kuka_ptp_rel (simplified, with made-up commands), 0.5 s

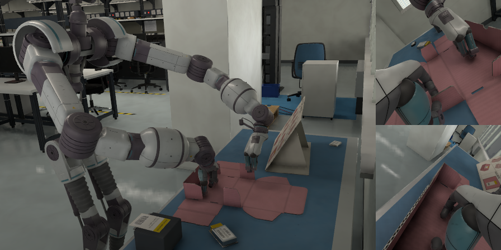R joints 68 30 -86 82 89 -48 -51, 619 6 3, 1 -5 -100, -5 100 -5, 29, tips 24 23 134, 25 90 134, 8 55 93. L joints 78 33 -93 59 121 -53 -79, 760 165 45, -1 1 -100, -6 100 1, 0, tips 24 -47 133, 28 -66 135, 9 -54 83. Torso joints 549. Base. Camera 1150 -1190 714, -43 85 -30, 90 44 -6

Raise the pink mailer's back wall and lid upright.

R: PTP_REL {A1 -0.69, A2 -0.64, A3 0.17, A4 -1.54, A5 0.16, A6 0.32, A7 -1.22}
R: GRIP(33.6)
R: SET_index({index_x -0.8, index_y 2.3, index_z 2.2})
L: PTP_REL {A1 0.47, A2 1.09, A3 -0.20, A4 2.31, A5 -0.60, A6 0.46, A7 1.40}
L: SET_middle({middle_x 0.0, middle_y -1.0, middle_z -3.3})
